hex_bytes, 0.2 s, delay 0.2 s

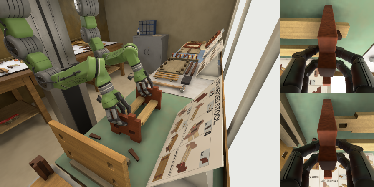R -87 388 407, 36 91 -22, 46 3 89, 11, tips 18 -12 145, 18 15 146, -18 14 145, -18 -13 146. L 34 389 637, 37 91 -20, 47 1 88, 11, tips 18 13 145, 18 -14 146, -18 -13 146, -18 13 146. Base. Camera 485, -2 52 85, 100 4 0

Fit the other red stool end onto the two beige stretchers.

7FC83B7FA800800800FF87FF7FC80D80080080080080080080080280F800800800800800800FED800800800800800800800800800800800800800800800
